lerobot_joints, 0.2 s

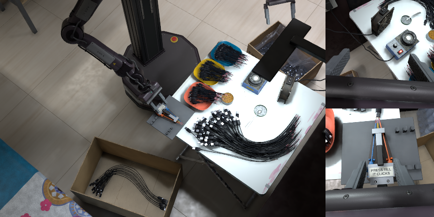R joints -12 51 -43 89 7 -16 -130, 390 -294 58, 62 12 -78, 20 -98 0, 50. L joints -7 44 11 96 -58 -16 -140, 522 357 282, 60 -34 -72, -49 -87 0, 110. Torso joints 745. Base. Camera 1133 -769 1794, -38 24 -89, 65 75 -7
{"right_j1.pos": -12.3, "right_j2.pos": 50.8, "right_j3.pos": -43.3, "right_j4.pos": 88.7, "right_j5.pos": 6.9, "right_j6.pos": -16.4, "right_j7.pos": -129.7, "right_grip.pos": 45, "left_j1.pos": -7.0, "left_j2.pos": 44.0, "left_j3.pos": 11.4, "left_j4.pos": 96.1, "left_j5.pos": -57.9, "left_j6.pos": -16.3, "left_j7.pos": -139.5, "left_grip.pos": 100, "t1.pos": 745.3, "forward.pos": 0.0, "left.pos": 0.0, "turn_left.pos": 0.0}

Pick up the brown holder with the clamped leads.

{"right_j1.pos": -16.6, "right_j2.pos": 49.1, "right_j3.pos": -44.6, "right_j4.pos": 85.6, "right_j5.pos": 18.4, "right_j6.pos": -6.5, "right_j7.pos": -132.9, "right_grip.pos": 45, "left_j1.pos": -6.9, "left_j2.pos": 44.0, "left_j3.pos": 11.4, "left_j4.pos": 96.0, "left_j5.pos": -57.9, "left_j6.pos": -16.3, "left_j7.pos": -139.5, "left_grip.pos": 100, "t1.pos": 745.3, "forward.pos": -0.1, "left.pos": 0.0, "turn_left.pos": 0.0}
